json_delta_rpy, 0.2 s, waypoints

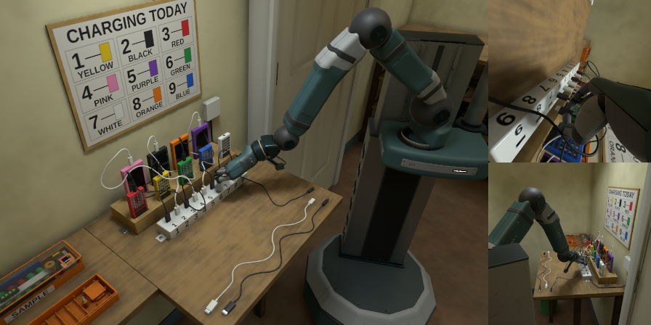R 275 -599 73, -29 -81 -52, 95 -32 -2, 4, tips 18 32 107, 19 57 110, 6 45 64. Base. Camera 1117 -324 749, -79 -18 -59, -23 97 0

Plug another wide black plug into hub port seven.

{"arm": {"position": {"x": -1.1, "y": -1.5, "z": -2.1}, "rotation": {"roll": 0.1, "pitch": 0.0, "yaw": -0.3}, "grip": 0.00, "thumb": {"thumb_x": -0.7, "thumb_y": 3.9, "thumb_z": -2.9}, "index": {"index_x": 0.5, "index_y": -9.0, "index_z": -5.0}, "middle": {"middle_x": 0.0, "middle_y": 0.0, "middle_z": 0.1}}, "base": {"forward": -0.2, "left": 0.0, "turn_left": 0.0}}
